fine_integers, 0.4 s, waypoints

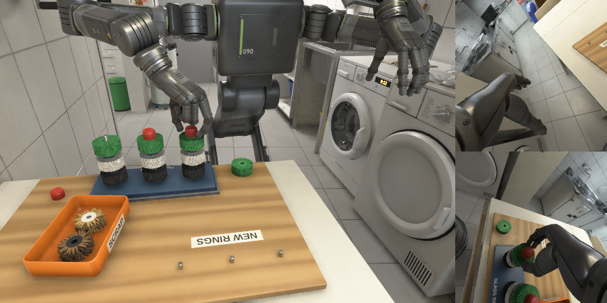R 447 -274 167, 0 -1 -100, 53 85 -1, 38, tips 15 20 124, 24 73 125, 6 73 126, -10 41 66, -22 39 59. L 481 183 259, 0 0 -100, -100 0 0, 96, tips 15 12 123, 21 -106 124, 4 -106 125, -13 -107 122, -28 -104 102. Base. Camera 1007 -305 421, -85 18 -49, 20 98 1
44670,-27369,16674,8594,30211,-141,3830,1495,1990,12443,2412,7336,12518,590,7303,12552,-983,4073,6617,-2161,3939,5930,48104,18333,25937,-22210,22211,16,9600,1505,1197,12309,2111,-10567,12423,396,-10621,12529,-1255,-10689,12155,-2811,-10440,10220,0,0,0

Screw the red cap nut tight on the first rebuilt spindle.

44613,-27367,16636,-4923,31025,-133,3871,1528,1973,12447,2407,7336,12604,587,7309,12549,-985,4078,6639,-2132,3933,5869,48099,18369,25920,-22211,22213,11,9600,1503,1196,12309,2111,-10564,12424,395,-10617,12530,-1256,-10692,12153,-2811,-10438,10222,15,34,1
